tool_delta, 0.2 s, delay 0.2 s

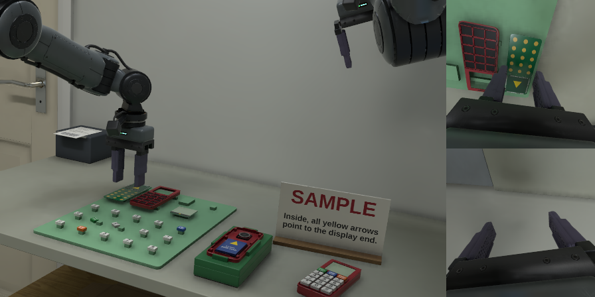R 308 42 1063, 39 91 15, -90 34 28, 94. L -183 361 1118, 0 100 0, -91 0 41, 46. Base. Camera 406, 2 24 97, 100 -8 0

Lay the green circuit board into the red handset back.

R500500500 L501499500500500500512 B500500500
